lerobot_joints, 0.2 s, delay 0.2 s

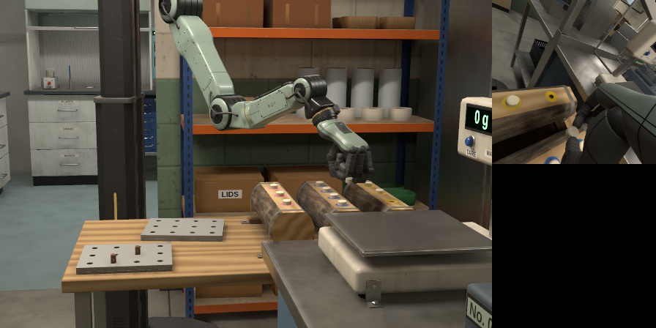R joints 50 33 79 3 -76 -5, 553 -516 958, -1 1 -100, 71 -70 -1, 8, tips 22 36 129, 24 72 130, 8 54 78, -13 50 70. Torso joints 705. Base. Camera 294 -2102 1302, 0 98 -18, 100 0 1
{"j1.pos": 49.9, "j2.pos": 32.6, "j3.pos": 79.1, "j4.pos": 3.1, "j5.pos": -75.6, "j6.pos": -5.2, "grip.pos": 7, "thumb_x.pos": 22.2, "thumb_y.pos": 36.3, "thumb_z.pos": 128.7, "index_x.pos": 24.2, "index_y.pos": 72.2, "index_z.pos": 130.5, "middle_x.pos": 8.3, "middle_y.pos": 53.7, "middle_z.pos": 77.7, "ring_x.pos": -13.4, "ring_y.pos": 49.8, "ring_z.pos": 69.6, "t1.pos": 705.5, "forward.pos": 0.0, "left.pos": 0.0, "turn_left.pos": 0.0}

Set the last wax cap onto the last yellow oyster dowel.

{"j1.pos": 44.2, "j2.pos": 42.8, "j3.pos": 58.8, "j4.pos": -0.3, "j5.pos": -64.7, "j6.pos": 0.1, "grip.pos": 0, "thumb_x.pos": 23.1, "thumb_y.pos": 39.0, "thumb_z.pos": 127.3, "index_x.pos": 24.9, "index_y.pos": 68.4, "index_z.pos": 128.8, "middle_x.pos": 8.3, "middle_y.pos": 53.7, "middle_z.pos": 77.6, "ring_x.pos": -13.3, "ring_y.pos": 49.8, "ring_z.pos": 69.5, "t1.pos": 705.5, "forward.pos": 0.1, "left.pos": 0.0, "turn_left.pos": 0.0}
